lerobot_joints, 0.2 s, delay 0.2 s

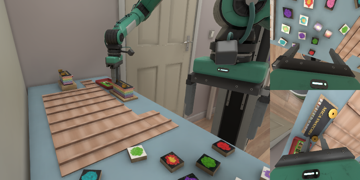R joints -25 59 -8 109 48 -69 83, 323 -483 74, 0 -1 -100, 87 49 0, 34. L joints 38 23 -66 97 44 -94 62, 496 66 138, 0 0 -100, 0 -100 0, 110. Torso joints 870. Base. Camera 816 143 304, -67 -66 -34, -70 71 0
{"right_j1.pos": -25.4, "right_j2.pos": 59.0, "right_j3.pos": -8.4, "right_j4.pos": 108.8, "right_j5.pos": 47.9, "right_j6.pos": -69.1, "right_j7.pos": 82.7, "right_grip.pos": 31, "left_j1.pos": 38.2, "left_j2.pos": 22.8, "left_j3.pos": -65.6, "left_j4.pos": 97.3, "left_j5.pos": 43.7, "left_j6.pos": -94.0, "left_j7.pos": 62.2, "left_grip.pos": 100, "t1.pos": 869.8, "forward.pos": 0.0, "left.pos": 0.0, "turn_left.pos": 0.0}

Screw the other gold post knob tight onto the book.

{"right_j1.pos": -20.8, "right_j2.pos": 68.7, "right_j3.pos": -20.3, "right_j4.pos": 109.1, "right_j5.pos": 51.7, "right_j6.pos": -60.2, "right_j7.pos": 36.6, "right_grip.pos": 31, "left_j1.pos": 38.2, "left_j2.pos": 22.8, "left_j3.pos": -65.6, "left_j4.pos": 97.4, "left_j5.pos": 43.7, "left_j6.pos": -94.0, "left_j7.pos": 62.2, "left_grip.pos": 100, "t1.pos": 869.8, "forward.pos": 0.1, "left.pos": 0.2, "turn_left.pos": 0.0}
